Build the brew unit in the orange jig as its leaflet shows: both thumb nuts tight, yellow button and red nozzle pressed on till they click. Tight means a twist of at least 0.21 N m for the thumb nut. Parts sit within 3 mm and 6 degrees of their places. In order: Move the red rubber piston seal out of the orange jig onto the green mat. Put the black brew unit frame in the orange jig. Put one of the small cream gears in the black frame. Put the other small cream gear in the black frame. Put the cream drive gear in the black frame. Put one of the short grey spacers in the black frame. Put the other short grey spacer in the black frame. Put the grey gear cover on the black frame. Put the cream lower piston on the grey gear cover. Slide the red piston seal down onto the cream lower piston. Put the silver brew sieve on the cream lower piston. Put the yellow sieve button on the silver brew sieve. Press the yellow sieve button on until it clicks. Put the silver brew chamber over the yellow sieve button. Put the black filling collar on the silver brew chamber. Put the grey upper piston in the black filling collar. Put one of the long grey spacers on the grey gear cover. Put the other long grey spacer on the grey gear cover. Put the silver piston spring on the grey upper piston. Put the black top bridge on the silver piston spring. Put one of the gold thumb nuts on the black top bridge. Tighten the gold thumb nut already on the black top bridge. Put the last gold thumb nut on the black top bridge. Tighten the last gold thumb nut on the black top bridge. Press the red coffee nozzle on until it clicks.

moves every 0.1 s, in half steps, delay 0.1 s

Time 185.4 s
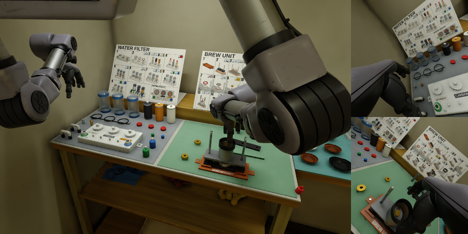C528 R552605418500600500516500599075t515501625i525591625m505591625r489540566l473538559e550531318 L400583464500600500497500400096t515512623i526395624m505394625r484394622l460398603e414554364

R564480569t500510500i499490500m500490500
R566486572t500511500i499490500m500489500
R568494574t500510500i499490500m500489500
R568502574t500510500i499489500m500489500
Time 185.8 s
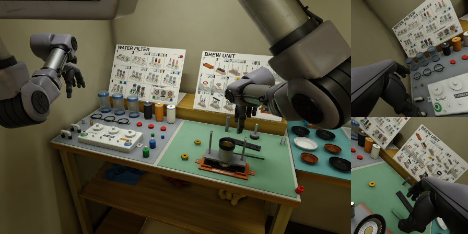C528 R566601433499600500516501599050t515514625i523579626m505578625r489540566l473538559e562530333 L400583464500600500497500400096t515512623i526395624m505394625r484394622l460398603e414554364

R567510569t500510500i499489500m500490500
R568518571t500510500i500495500m500495500
R565526571t500503500i500496500m500496500
R562532568t500504500
